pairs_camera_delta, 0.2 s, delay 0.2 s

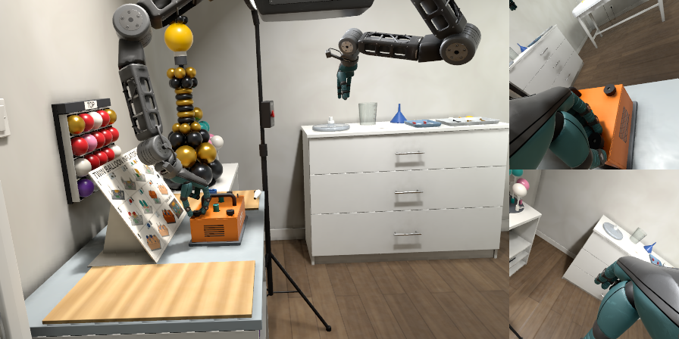R 345 -286 1566, 5 97 22, 7 -22 97, 96, tips 15 -12 123, 21 106 124, 4 106 125, -13 107 122. L -171 123 1192, 5 98 21, -82 16 -55, 23, tips 14 -26 124, 23 -63 126, 6 -65 126, -10 -43 55. Base. Camera 476, -6 -97 -22

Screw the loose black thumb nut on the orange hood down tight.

R: position x=+0 y=+0 z=+0 | L: position x=+0 y=+0 z=+2 rotation rx=-0.1 ry=-2.2 rz=-0.5 grip=+8 thumb thumb_x=+0 thumb_y=+2 thumb_z=+0 index index_x=+0 index_y=-7 index_z=-1 middle middle_x=+0 middle_y=-5 middle_z=-1 ring ring_x=+0 ring_y=+3 ring_z=+10 | base forward=+0 left=+0 turn_left=+0.0
